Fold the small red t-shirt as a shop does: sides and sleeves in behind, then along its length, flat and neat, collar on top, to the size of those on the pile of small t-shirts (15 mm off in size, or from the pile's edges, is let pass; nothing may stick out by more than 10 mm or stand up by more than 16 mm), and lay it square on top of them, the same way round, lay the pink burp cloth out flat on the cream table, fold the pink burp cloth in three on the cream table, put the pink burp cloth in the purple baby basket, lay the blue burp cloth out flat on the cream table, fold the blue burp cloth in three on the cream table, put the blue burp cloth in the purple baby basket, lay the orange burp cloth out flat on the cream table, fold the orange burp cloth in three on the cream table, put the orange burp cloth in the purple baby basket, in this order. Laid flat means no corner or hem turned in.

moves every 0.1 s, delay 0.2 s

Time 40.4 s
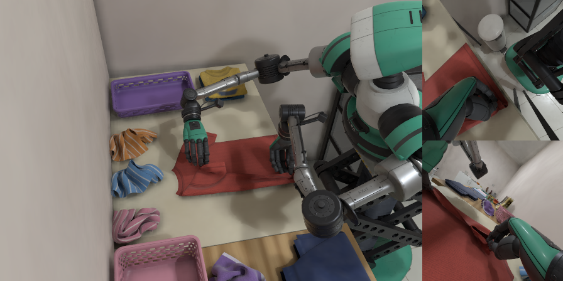C544 R495742475510587451517450415000t516549621i523556626m504552625r488549622l472552609e554710562 L565745468512579440516438423000t515454621i518442625m504448624r488450622l472448609e569702396

hold
R500500497499500500500 L500500500
R499499495497500499500 L500501500499500499500
R499499493496500499500 L500501501
R499500494496500500500 L500501501499500500500
R499503495496500500500 L500500501499500500500e497495503
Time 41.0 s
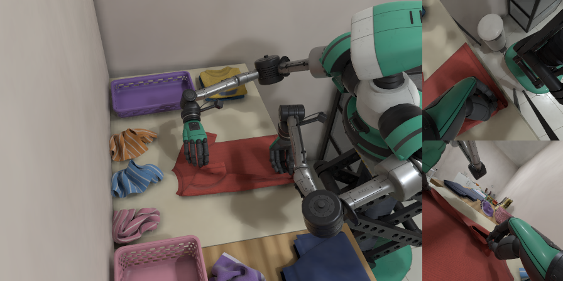C544 R495742474511585449517448417000t516549621i523556626m504552625r488549622l472552609e554710561 L565745468513578439516438423000t515454621i518442625m504448624r488450622l472448609e569702396

R500505496496500499500t504517490l501499500 L500500501498500500500e496491503
R501507497497500499500 Le496490502
R500507499497500500500 L499500501
R500505499
Le499496501
